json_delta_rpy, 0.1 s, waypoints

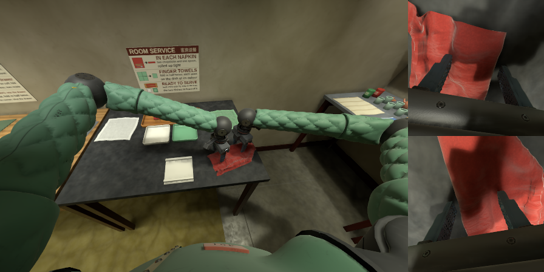R 616 -273 828, 1 0 -100, -95 -32 -1, 63. L 571 -144 829, 0 0 -100, 95 31 0, 70. Base. Head -7 46. Camera 143 -15 1436, 69 -8 -72, -12 -99 0

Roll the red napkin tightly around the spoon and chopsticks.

{"right": {"position": {"x": 0.6, "y": -0.8, "z": -5.7}}, "left": {"position": {"x": -0.2, "y": 0.4, "z": -5.5}}, "base": {"forward": 0.2, "left": -0.7, "turn_left": 0.0}, "head": {"pan": -0.1, "tilt": 0.0}}
